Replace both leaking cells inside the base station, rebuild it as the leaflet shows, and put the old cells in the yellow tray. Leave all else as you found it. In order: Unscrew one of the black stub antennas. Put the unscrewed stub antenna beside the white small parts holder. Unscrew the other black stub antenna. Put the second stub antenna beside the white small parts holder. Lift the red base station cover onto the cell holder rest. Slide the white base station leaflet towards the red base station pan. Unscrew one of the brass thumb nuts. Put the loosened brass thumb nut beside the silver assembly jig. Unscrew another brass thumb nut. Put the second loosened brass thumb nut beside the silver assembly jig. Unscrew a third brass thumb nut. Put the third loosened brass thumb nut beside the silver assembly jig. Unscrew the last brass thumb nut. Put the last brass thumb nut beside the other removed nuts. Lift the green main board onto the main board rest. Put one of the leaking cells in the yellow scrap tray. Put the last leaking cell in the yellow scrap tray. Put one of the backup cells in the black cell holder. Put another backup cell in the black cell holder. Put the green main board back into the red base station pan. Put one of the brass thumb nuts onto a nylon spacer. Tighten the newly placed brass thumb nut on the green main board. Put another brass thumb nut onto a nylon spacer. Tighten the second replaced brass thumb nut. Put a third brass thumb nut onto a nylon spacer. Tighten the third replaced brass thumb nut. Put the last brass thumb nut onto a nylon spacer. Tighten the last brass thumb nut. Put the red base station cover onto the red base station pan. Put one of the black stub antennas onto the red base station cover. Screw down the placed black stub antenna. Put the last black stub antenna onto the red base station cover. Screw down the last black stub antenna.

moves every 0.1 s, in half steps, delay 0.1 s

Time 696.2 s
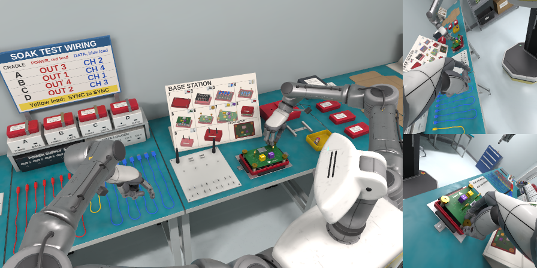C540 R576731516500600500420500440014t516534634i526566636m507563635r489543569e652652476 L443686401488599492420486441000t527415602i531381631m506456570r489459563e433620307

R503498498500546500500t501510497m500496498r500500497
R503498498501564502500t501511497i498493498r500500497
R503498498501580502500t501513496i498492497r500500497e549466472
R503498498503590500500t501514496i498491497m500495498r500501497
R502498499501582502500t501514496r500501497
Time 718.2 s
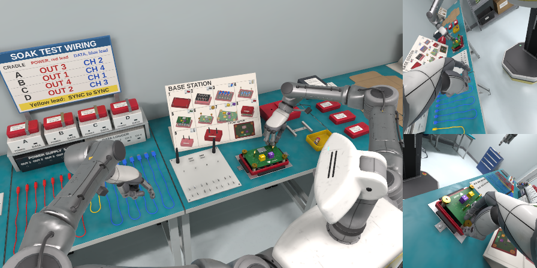C540 R576731516500600499423499437016t516533634i526564636m506566635r489543571e651653476 L443686401488599492420486441000t527415602i531381631m506456570r489459563e433620307

R502498499500504500500t501513497i499494498m500493498
R502498499500512500500t501512497r500500497
R502498499501526502500t501511497i499494498r500500497e515488493
R502498499501546502500t501511496r500500497
R502498499500564500500t501513496i498493498m500493497r500500497
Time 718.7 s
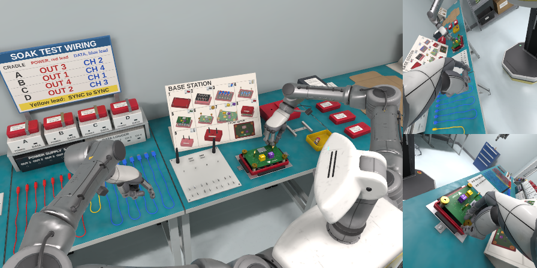C540 R576731516500600500415500448014t516535634i526564636m507565636r489544566e655651474 L443686401488599492420486441000t527415602i531381631m506456570r489459563e433620307

R503498498500580500500t501513496r500501497
R504498499502590499500t501513496i498493497r500501497e542454470
R503498498501580502500t501512496r500501497
R502498499502564503500t501512496e512456483
R502498499501556502500t501512497r500501499
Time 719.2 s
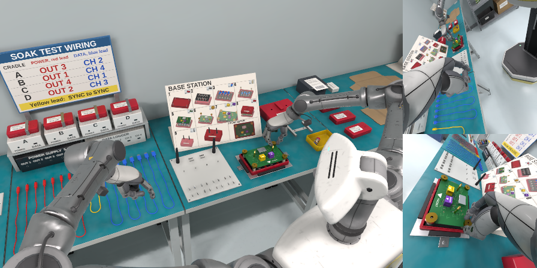C540 R576731516501600499401501514013t516535634i526564635m507565636r489545561e664640468 L443686401488599492420486441000t527415602i531381631m506456570r489459563e433620307

R502496499501554502500t501512496r499502499
R502498496501554502500t501512496
R502498496501556502500t501512496e521526494
R500498497501558502500t501512497
R500498497503568500500t500512497
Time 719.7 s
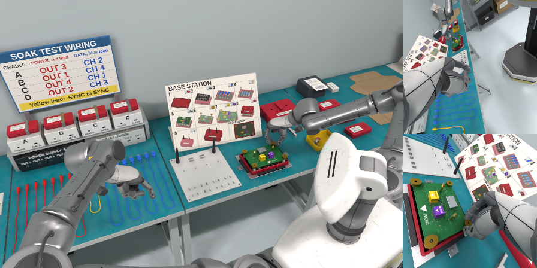C540 R576731516500600499419501559013t516535634i526565635m507565636r489547560e668642466 L443686401488599492420486441000t527415602i531381631m506456570r489459563e433620307

R500498497503584500500t500512497e488528514
R502498499501596502500t500512496
R500498500500602500500t500512496
R500498500502602499500t500512496e431516541
R502498499500602497500t500513496
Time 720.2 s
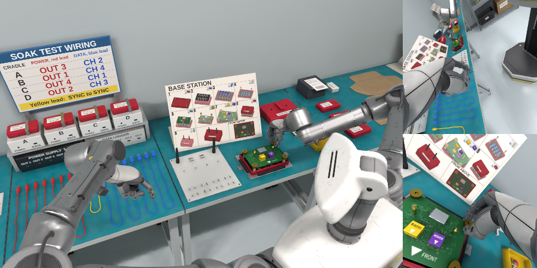C540 R576731516499600499477501597014t516535634i526564635m507565635r488547560e664647469 L443686401488599492420486441000t527415602i531381631m506456570r489459563e433620307

R502496499500604497500t500513496e408510541
R500496497500604497500t501513496
R500496497500602497500t500513496
R502498499499602496500t500513496e407512527
R500496497499594496500t500513496i499494498
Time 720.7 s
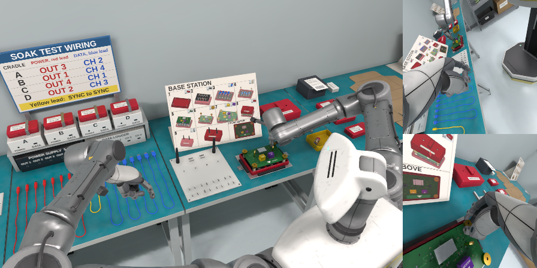C540 R576731516498600500570501571014t516534634i526564635m507565635r488547560e639651480 L443686401488599492420486441000t527415602i531381631m506456570r489459563e433620307

R500496497499576496500t500514496
R500496497499550498500t500514496
R502496496499524498500t500514496
Rt500513496
Rt500513496
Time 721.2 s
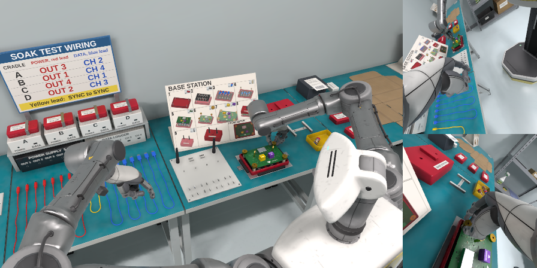C540 R576731516500600500595500530013t516535634i526564635m507565635r488547560e631652482 L443686401488599492420486441000t527415602i531381631m506456570r489459563e433620307

Rt500513496
Rt500507498i499497499m500497499
Rt500499500i500499500m500499500
R502496499500494500500i500501500m500501500
R502498499500488500500
R502498499500466500500t500499500i500501500m500501500
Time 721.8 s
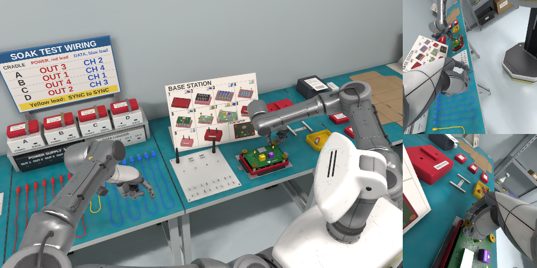C540 R576731516500600500594500534017t516533634i526566635m507566636r488547560e632652481 L443686401488599492420486441000t527415602i531381631m506456570r489459563e433620307

R502498499500432500500i500501500m500501500e537488492
R502498499501406502500t499496500i500504500m500504500
R503498498501398502500t499496500m500504499
R503500498501398502500t500497500i500504500m500504499r500499502
R503500498500398503500t500501500r500498505e584486468
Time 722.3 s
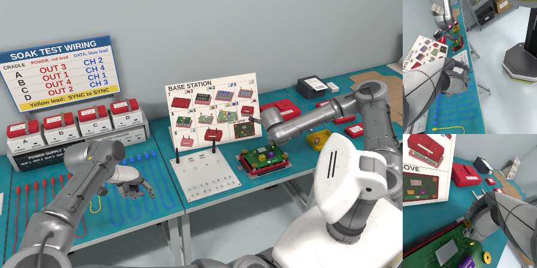C540 R576731516501600500544499590026t515529634i526570635m507571635r488546561e648650477 L443686401488599492420486441000t527415602i531381631m506456570r489459563e433620307

R503500498498398501500t500501500i499501500m500501500r500499506
R502496499500398503500r501499506
R503498498500396503500r501499505
R504498499500396503500r500499504e559484465
R504498499500402503500r500499503
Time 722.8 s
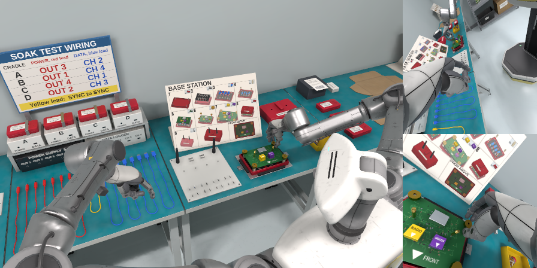C540 R576731515501600500463501593026t515530634i525571635m507572635r489544569e664647469 L443686401488599492420486441000t527415602i531381631m506456570r489459563e433620307

R503498500500410503500
R502500499498418504500e494462495
R501496502498430504500
R501494502500444503500
R501494502501452502500e473482511
